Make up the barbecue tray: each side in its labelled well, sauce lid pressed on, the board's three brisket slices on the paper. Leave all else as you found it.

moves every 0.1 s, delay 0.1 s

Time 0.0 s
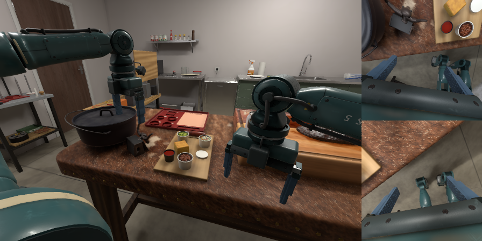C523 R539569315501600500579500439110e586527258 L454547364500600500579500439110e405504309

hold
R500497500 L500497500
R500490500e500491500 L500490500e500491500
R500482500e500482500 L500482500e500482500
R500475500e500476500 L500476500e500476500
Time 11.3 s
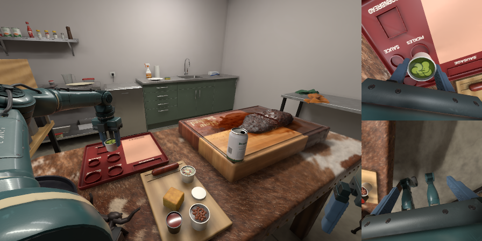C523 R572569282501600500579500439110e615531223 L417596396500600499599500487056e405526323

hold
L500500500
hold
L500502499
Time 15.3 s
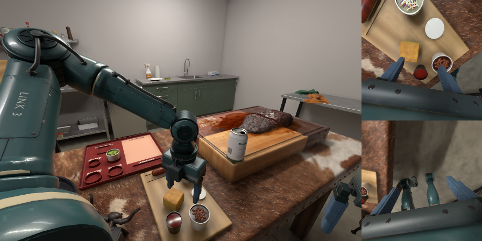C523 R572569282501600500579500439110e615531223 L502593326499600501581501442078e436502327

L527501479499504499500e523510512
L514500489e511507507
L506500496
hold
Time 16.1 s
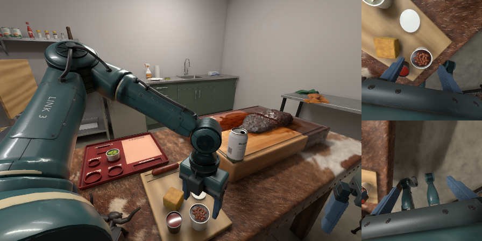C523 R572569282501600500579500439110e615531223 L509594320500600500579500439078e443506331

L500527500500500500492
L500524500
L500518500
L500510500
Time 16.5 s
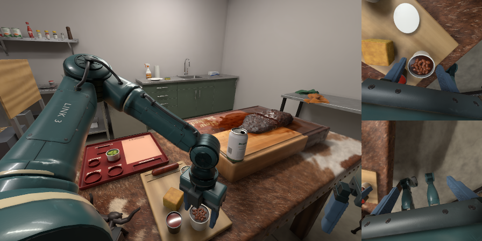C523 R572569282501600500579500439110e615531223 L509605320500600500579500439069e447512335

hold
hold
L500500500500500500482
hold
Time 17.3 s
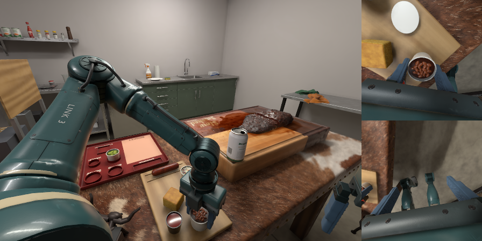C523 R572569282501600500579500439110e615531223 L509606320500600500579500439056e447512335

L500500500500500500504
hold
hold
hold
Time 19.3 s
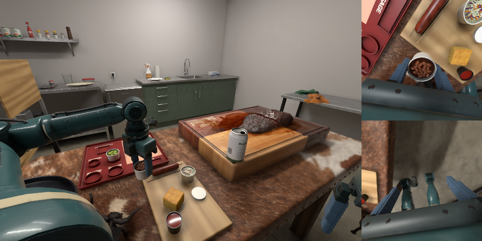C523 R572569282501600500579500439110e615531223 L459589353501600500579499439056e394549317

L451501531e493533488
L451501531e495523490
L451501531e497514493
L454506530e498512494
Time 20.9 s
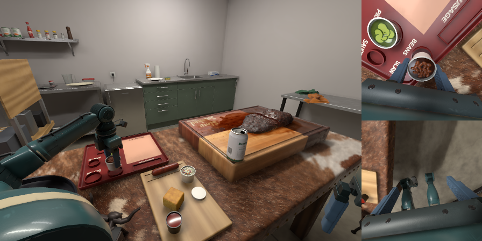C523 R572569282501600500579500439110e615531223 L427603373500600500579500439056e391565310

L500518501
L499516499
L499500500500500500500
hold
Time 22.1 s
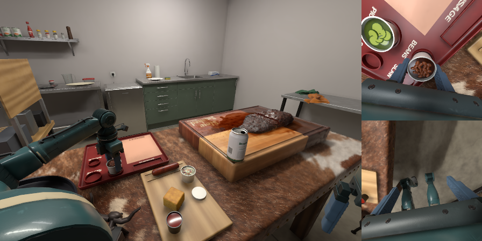C523 R572569282501600500579500439110e615531223 L427606374499600501579501439056e391564310

hold
hold
hold
R500500500
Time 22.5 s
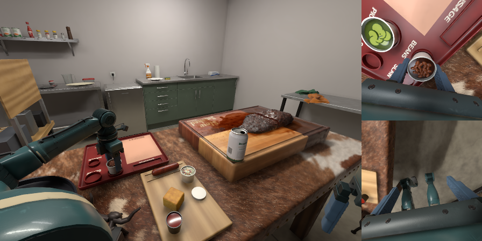C523 R572569282501600500579500439110e615531223 L427606374499600501579501439056e391563310

R500497500e500497500 Le500498499
R500492500e500492500 L500501500e500494499
R500487500e500487500 Le499489498
R500485500e500484500 Le499487498
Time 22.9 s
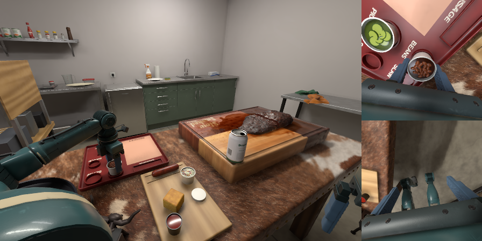C523 R572569282501600500579500439110e615532223 L427608374499600501579501439056e391564310

R500484500e500484500 L500500500e500486498
R500485500e500485500 Le500487498
R500489500e500488500 L500499500e500489499
R500493500 Le499494498
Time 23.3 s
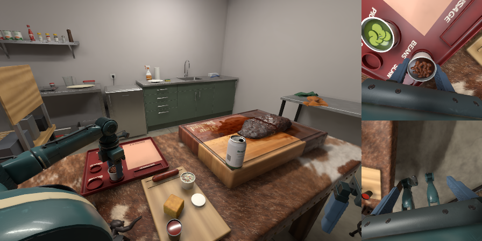C523 R572569282501600500579500439110e615532223 L427615374499600500579501439056e390565309

hold
hold
hold
hold
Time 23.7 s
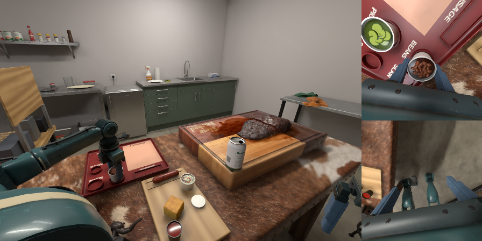C523 R572569282501600500579500439110e615531223 L427616374499600501579501439056e390565309

L500503500
L500506500
L499507500
L499506500500500499500
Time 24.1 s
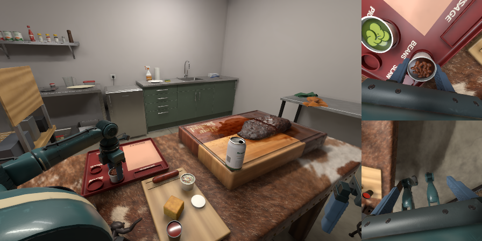C523 R572569282501600500579500439110e615531223 L427617374499600500579501439056e390565309

L500504500
L500502499499500500510
hold
L500501500
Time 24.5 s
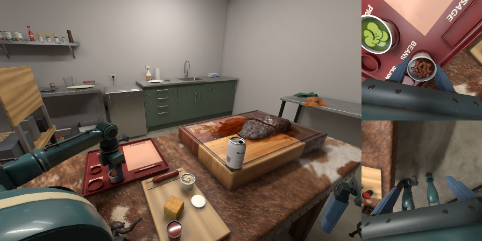C523 R572569282501600500579500439110e615531223 L427619373499600500579500439062e390565308

hold
hold
hold
L500491500
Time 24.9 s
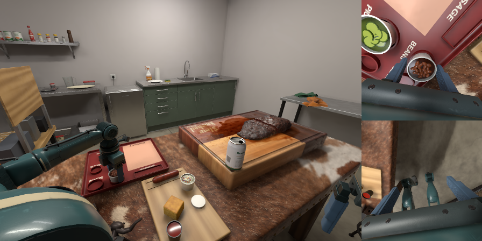C523 R572569282501600500579500439110e615531223 L427619374499600500579500439066e390565309

L501479499
L503464498
L508457496
L522464490500500499500
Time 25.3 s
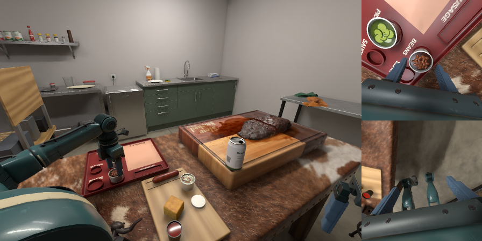C523 R572569282501600500579500439110e615531223 L428608373500600500579500439066e391565309

L535478484500500499503
L534491484
L525498488500500500500
L513501493
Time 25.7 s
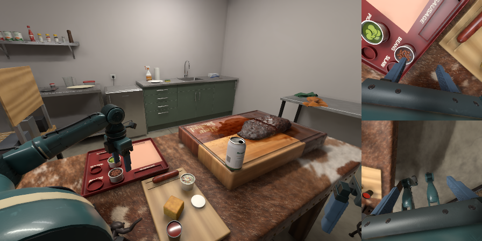C523 R572569282501600500579500439110e615531223 L440600367500600500579500439069e391561312

hold
hold
hold
hold
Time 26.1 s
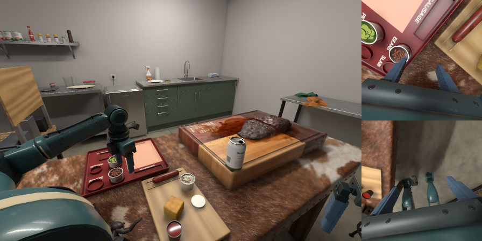C523 R572569282501600500579500439110e615531223 L442600366500600500579500439069e392560312

L501500500
L503501499
L505502498500499499500
L507503497
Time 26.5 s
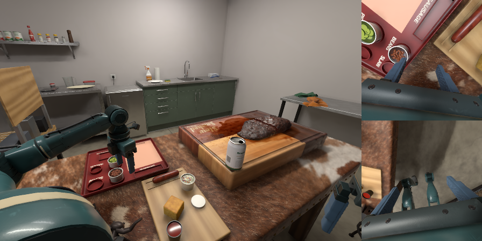C523 R572569282501600500579500439110e615531223 L443601366501600500579499439069e392560313

L510504496499499498500e502503502
L512504495e502504502
L514504494499499498500e504507503
L517505492499499497500e504506503
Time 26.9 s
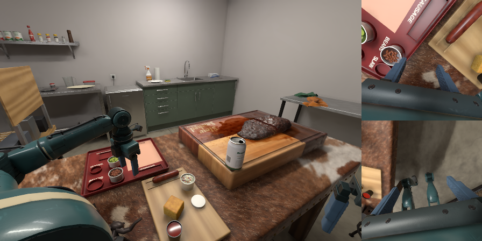C523 R572569282501600500579500439110e615531223 L447602364503600499580497440069e392560313

L519505491499499497500e505507504
L521505490499500497500e506507505
L523504490499500497500e506505506
L525505488498499497500e506505506
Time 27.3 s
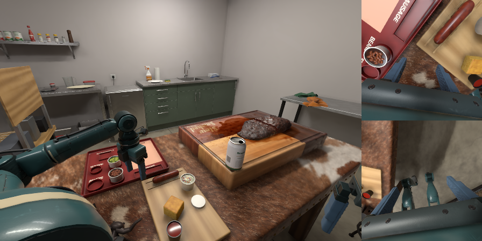C523 R572569282501600500579500439110e615531223 L457604360507600498580493440069e395563315

L526504487498499497500e508507507
L528503486498500497500e509507508
L529502484498501497500e510506509
L530501483499501497500e509503509
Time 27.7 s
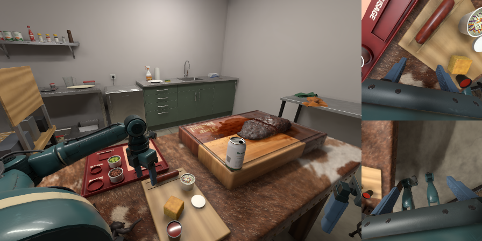C523 R572569282501600500579500439110e615531223 L469606353511599495580488441069e399566319

L529501482499501497500e511502510
L529500481e512502511
L528499480498501498500e511499511
L527498479e513497512
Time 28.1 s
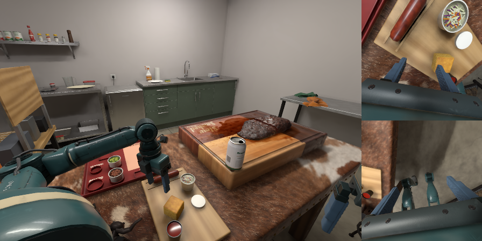C523 R572569282501600500579500439110e615531223 L481606345514599493578485440069e404566323

L524497479499502499500e513495512
L522497479e512495511
L519497479500502500500e512492511
L517497479500502501500e511490511
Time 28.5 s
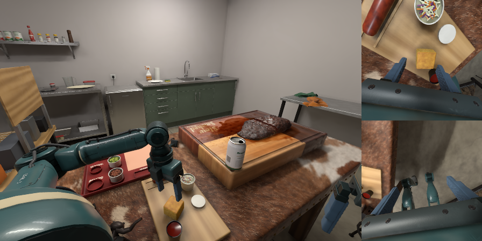C523 R572569282501600500579500439110e615531223 L490604336514599492577484438069e409564328

L514497480500501502500e512489511
L511497482501500502500e512489510
L508497483501501502500e509488508
L505498484501501503500e509487508
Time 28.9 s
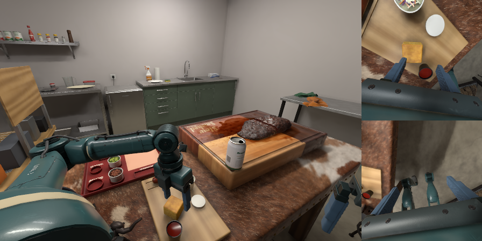C523 R572569282501600500579500439110e615531223 L494603329511599493577487437069e413561332

L503499485501500503500e508486507
L501499487502499503500e507488505
L500498489502499503500e507485505
L499499490502500503500e506485505
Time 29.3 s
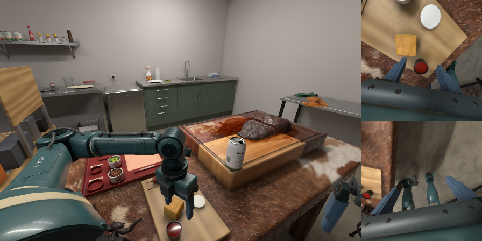C523 R572569282501600500579500439110e615531223 L495603323507600496577492437069e417556334

L498500492501499503500e504490503
L497499493501499503500e504489503
L496500494501499502500e503489501
L497500495501499502500e502492502
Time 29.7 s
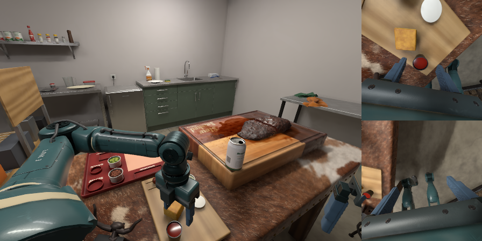C523 R572569282501600500579500439110e615531223 L494602320502600498578497438069e419549336

L498499497501499502500e502494502
L498500497e502496501
Re500500500 L498500498501500501500e501496500
hold
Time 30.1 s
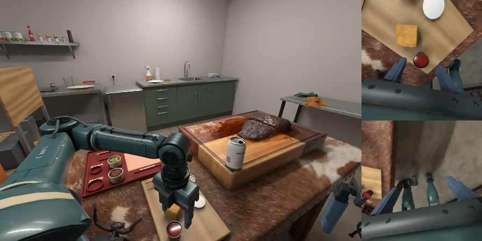C523 R572569282501600500579500439110e615531223 L493603319500600500579500438069e420547336

hold
hold
hold
L499507498499500501500
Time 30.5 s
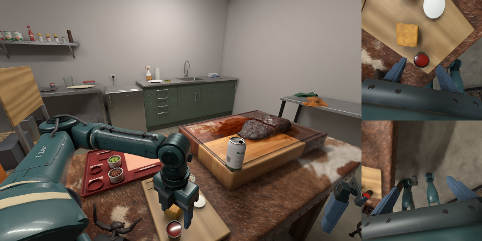C523 R572569282501600500579500439110e615531223 L493602319500600500579500438069e420547336

L497515495497500502494
L497524494497500502500
L497528495498500502488
L499525497
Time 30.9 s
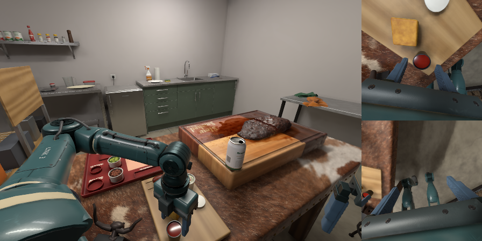C523 R572569282501600500579500439110e615531223 L492610317498600497579500438059e420549337

L499519499
L500510500
hold
L500500500
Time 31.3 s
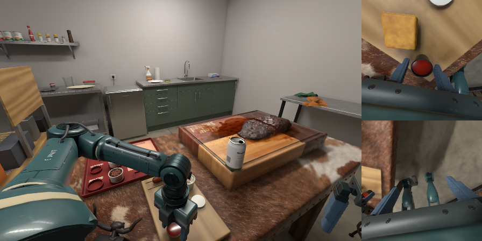C523 R572569282501600500579500439110e615531223 L492616316497600496579500438057e421552337

L500500500499500500482
hold
hold
hold
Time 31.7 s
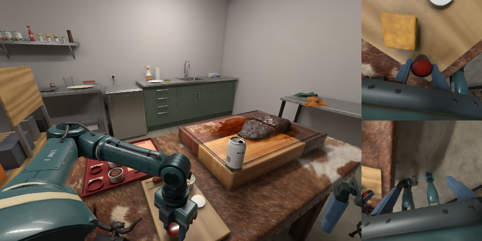C523 R572569282501600500579500439110e615531223 L492616316497600495579500438044e421552337

hold
L500500500500500500493
L500500500500500500504
hold
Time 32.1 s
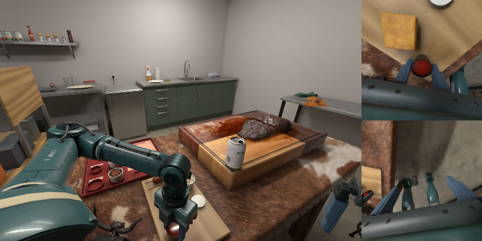C523 R572569282501600500579500439110e615531223 L492616316497600495579500438043e421552337

hold
hold
hold
L500490500
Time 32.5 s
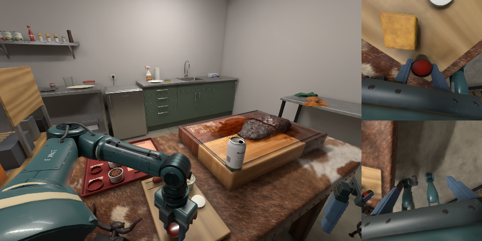C523 R572569282501600500579500439110e615531223 L492616316497600495579500438044e421552337

L499479501
L495465507501499500500
L490460514500499500500
L481469527500499500500
